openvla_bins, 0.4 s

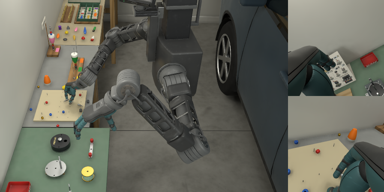R -432 16 1979, -28 85 44, -66 -51 55, 11, tips 15 29 124, 16 65 125, 7 43 74, -10 40 66. L -159 112 1148, -4 76 65, 99 -7 14, 96, tips 15 12 123, 21 -106 124, 4 -106 125, -13 -107 122. Base. Camera 1389, 4 -76 -65

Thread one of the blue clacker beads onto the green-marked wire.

123 151 121 128 126 128 28 128 128 128 128 128 128 128 128 128 128 128 128 128 128 128 128 128 128 255 128 128 128 128 128 128 128 128 128 128 128 128 128 128 128
